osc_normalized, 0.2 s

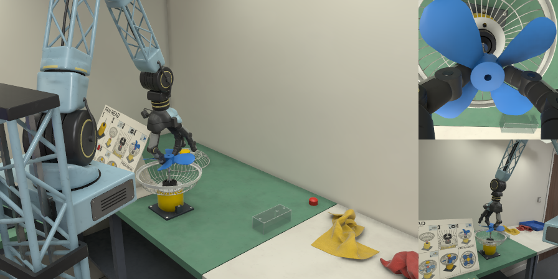R 541 80 213, 11 -3 -99, 98 -16 11, 33, tips 0 -31 176, 30 98 175, 0 26 178, -30 94 176. Base. Camera -569 -858 807, 77 53 -35, 56 -83 -2

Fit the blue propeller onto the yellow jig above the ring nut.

[0.004, 0.011, -0.020, -0.002, -0.004, 0.013, 0.75, 0.000, 0.000, 0.000, 0.000, 0.000, 0.000, 0.000, 0.000, 0.000, 0.000, 0.000, 0.000, 0.000, 0.000, 0.000]
